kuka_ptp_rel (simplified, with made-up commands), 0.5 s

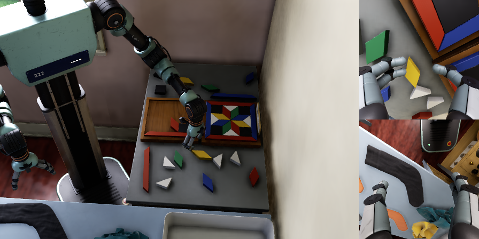R joints -27 3 135 3 -108 -88, 262 -244 170, 0 0 -100, 0 100 0, 126, tips 0 -75 146, 12 74 147, -12 74 147. L joints -7 32 86 32 -80 -72, 373 433 44, 0 0 -100, -35 94 0, 48, tips 0 33 129, 12 -32 131, -12 -32 130. Torso joints 885. Base. Camera 1224 -160 1402, -56 34 -75, 53 85 -1

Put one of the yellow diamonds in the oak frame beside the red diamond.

R: PTP_REL {A1 -0.14, A2 -0.03, A3 0.12, A4 -0.04, A5 0.05, A6 -0.02}
L: PTP_REL {A1 9.89, A2 -4.33, A3 -11.77, A4 -4.27, A5 0.65, A6 4.25}
L: GRIP(47.8)
